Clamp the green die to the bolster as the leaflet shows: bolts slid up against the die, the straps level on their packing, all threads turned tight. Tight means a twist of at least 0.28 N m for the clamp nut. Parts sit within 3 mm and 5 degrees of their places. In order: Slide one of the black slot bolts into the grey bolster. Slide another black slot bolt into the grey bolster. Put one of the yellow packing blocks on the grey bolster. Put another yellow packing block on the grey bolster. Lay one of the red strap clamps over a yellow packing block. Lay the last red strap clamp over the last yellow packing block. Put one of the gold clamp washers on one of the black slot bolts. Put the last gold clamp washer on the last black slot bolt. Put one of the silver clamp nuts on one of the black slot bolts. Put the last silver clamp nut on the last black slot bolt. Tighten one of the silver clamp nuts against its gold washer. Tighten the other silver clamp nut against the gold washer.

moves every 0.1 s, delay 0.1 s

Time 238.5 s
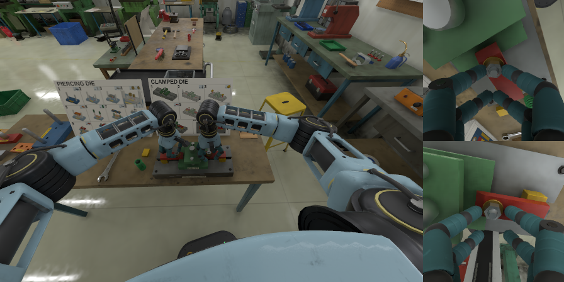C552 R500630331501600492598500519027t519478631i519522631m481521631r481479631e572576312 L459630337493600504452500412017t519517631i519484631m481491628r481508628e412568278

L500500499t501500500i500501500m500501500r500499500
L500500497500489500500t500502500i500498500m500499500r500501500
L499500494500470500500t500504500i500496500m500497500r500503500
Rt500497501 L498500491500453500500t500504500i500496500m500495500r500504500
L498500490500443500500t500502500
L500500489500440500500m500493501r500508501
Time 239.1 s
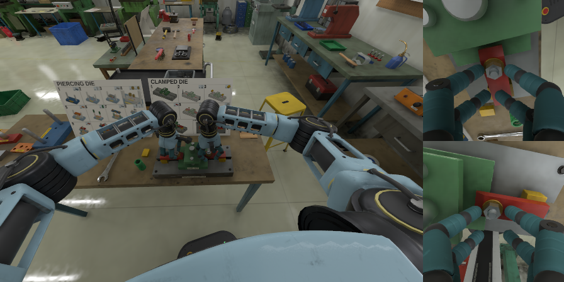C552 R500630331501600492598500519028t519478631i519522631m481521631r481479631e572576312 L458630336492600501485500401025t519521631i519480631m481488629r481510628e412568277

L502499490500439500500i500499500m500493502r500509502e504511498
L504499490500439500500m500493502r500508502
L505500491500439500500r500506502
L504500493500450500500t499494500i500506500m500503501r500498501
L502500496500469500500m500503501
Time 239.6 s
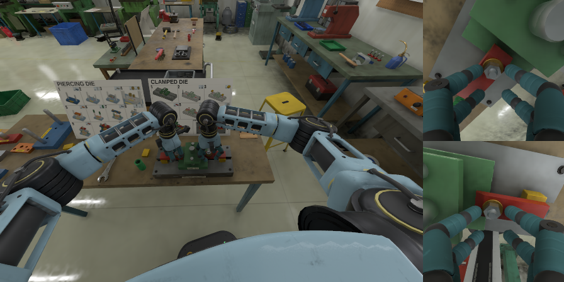C552 R500630331501600492598500519028t519478631i519522631m481521631r481479631e572576312 L460630332494600494568500426026t519521631i519479632m481480630r481520631e413573277

Lt500494499i500506499m500504500r500496500
L500500498t500494499i500501499m500505500r500495500
Lt500499500m500505500
Lm500505500r500496500
Lm500505500r500495500
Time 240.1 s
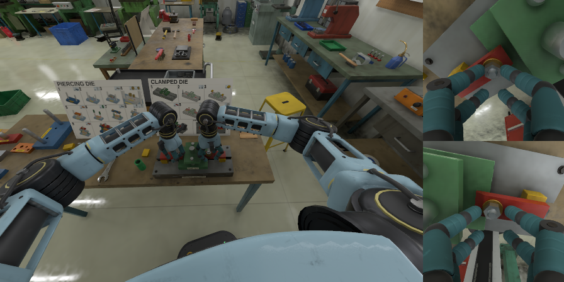C552 R500630332501600492598500519028t519478631i519522631m481521631r481479631e572577312 L460630331495600493580500440017t519515631i519482631m481487631r481514631e414574276

Rt500498500 Li500501500m500505500
Lm500505500r500495500
Lm500505500r500495500
Lm500504500r500495500
Lt500494498i500508497m500507497r500494497
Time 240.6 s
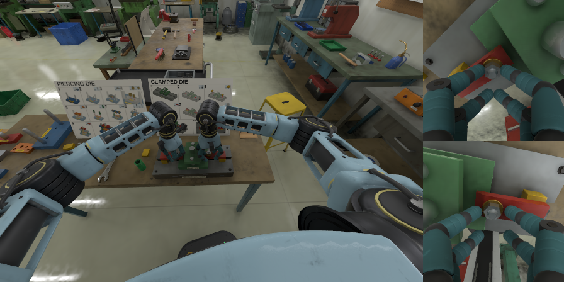C552 R500630331501600492598500519027t519478631i519522631m481521631r481479631e572576312 L460630331495600493580500440018t519516631i519482631m481493631r481507631e414574276

Lt500484493i500525489m500522487r500479487
Lt500475486i500537477m500534474r500467474
Lt500473484i500540473m500536470r500464471
Lm500536470
hold
L499499499
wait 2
L498499499500504500500
L497499500500514500500
L497499501500523500500
L496499502500528500500
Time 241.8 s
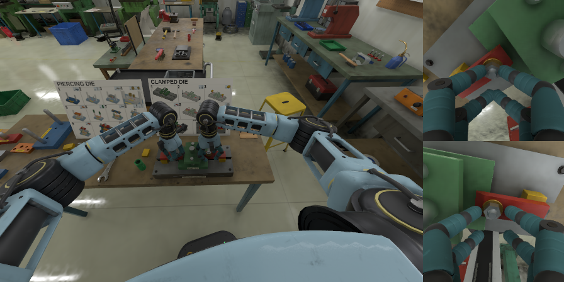C552 R500630331501600492598500519028t519478631i519522631m481521631r481479631e572576312 L460630331495600493577500436012t519513630i519484631m481496630r481505630e413573276

L496499503500529500500
L497499503501530500500
L497500503501525500500
hold
hold
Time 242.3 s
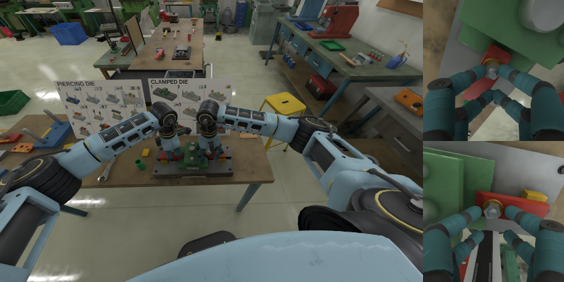C552 R500630332501600492598500519028t519478631i519522631m481521631r481479631e572577313 L459630333492600496545500411012t520513630i519484631m481496630r481505630e413571277

L499499500500502500500
hold
hold
L499499501500509500500
L498499502500518500500
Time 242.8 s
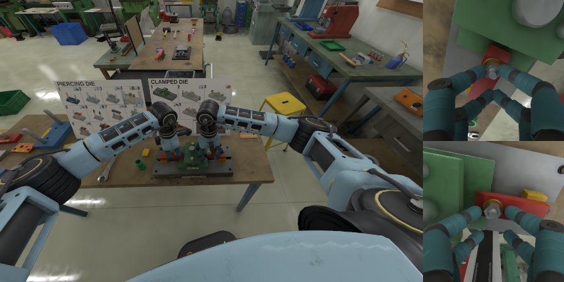C552 R500630332501600492598500519028t519478631i519522631m481521631r481479631e572577313 L459630333492600497540500408012t520513630i519484631m481496630r481505630e413571277

Rt501498501 L498499503500524500500
L499499503501525500500
L499499502501518500500
Rt500498501
L499500501500504500500t498475486i501540473
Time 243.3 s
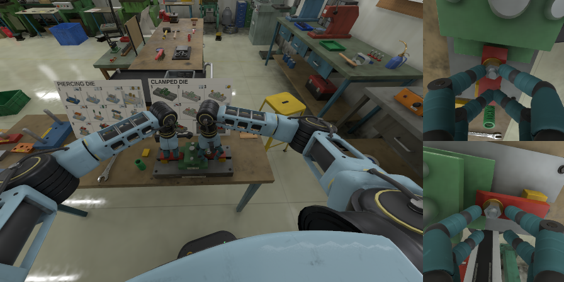C552 R500630332501600492598500520028t519478631i519522631m481521631r481479631e572577313 L458630334491600499513500401013t520513630i519484631m481496630r481505630e413570277

L500500500i501540473
Rt500498500 Li502540473
Li502540473
L499500501500506500500i502540473
L499500502500517500500i502540473
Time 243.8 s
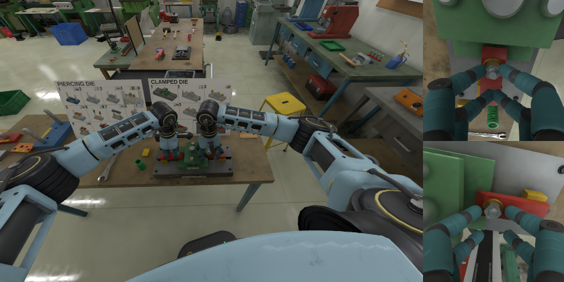C552 R500630332501600492598500520028t519478631i519522631m481521631r481479631e572577313 L459630335491600499510500401013t520513630i519484631m481496630r481505630e413570278

Rt499498500 L499500503500520500500i502540473
L499500502501515500500i502540473
Li502540473
Rt500498500 Li502540473
L500499500500502500500i502540473
